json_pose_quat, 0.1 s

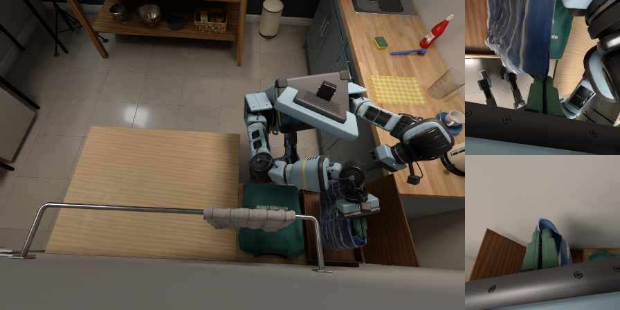R 690 -70 402, 84 9 -54, 0 -99 -17, 2. L 491 -7 437, -1 -51 -86, -27 -83 49, 3. Base. Camera 663 -520 1131, -40 11 -91, 19 98 4
{"right": {"position": [0.690, -0.070, 0.402], "rotation": [0.073, -0.876, 0.042, -0.474], "gripper": 0.002}, "left": {"position": [0.491, -0.007, 0.437], "rotation": [0.261, 0.955, -0.136, 0.030], "gripper": 0.003}, "base": [0.000, 0.000, 0.000]}

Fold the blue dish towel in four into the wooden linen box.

{"right": {"position": [0.691, -0.078, 0.393], "rotation": [0.059, -0.875, 0.046, -0.477], "gripper": 0.000}, "left": {"position": [0.490, -0.016, 0.432], "rotation": [0.234, 0.962, -0.136, 0.040], "gripper": 0.000}}
